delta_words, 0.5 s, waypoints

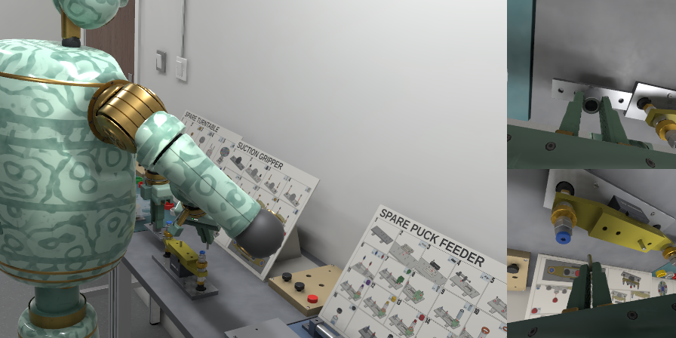R -71 619 1392, 19 85 50, -93 0 36, 5. L -226 671 1596, 1 100 0, 52 0 -86, 23. Base. Camera 741, 2 30 96, 100 -7 0

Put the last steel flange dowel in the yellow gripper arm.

R left 48 down 10 away 6 ccw 2 close 5 L right 1 tipaway 0 close 10 B500500500
